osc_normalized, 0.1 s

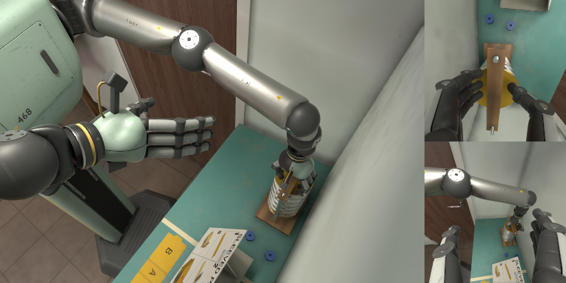R 471 0 648, 35 82 -45, 93 -33 12, 126, tips 0 -75 145, 23 74 147, 0 74 147, -23 74 147. L 715 156 265, 5 0 -100, -96 27 -5, 43, tips 0 31 145, 23 -30 147, 0 -30 147, -23 -29 147. Base. Camera 657 -249 988, -25 53 -81, 94 35 -6

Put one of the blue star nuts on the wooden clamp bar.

[0.000, 0.000, 0.000, 0.000, 0.000, 0.000, -1.00, 0.000, 0.000, 0.000, 0.000, 0.000, 0.000, 0.000, 0.000, 0.000, 0.000, 0.000, 0.000, -0.002, 0.002, 0.066, 0.000, 0.000, 0.000, 0.30, 0.000, 0.000, 0.000, 0.000, 0.000, 0.000, 0.000, 0.000, 0.000, 0.000, 0.000, 0.000, 0.000, 0.000, 0.000]
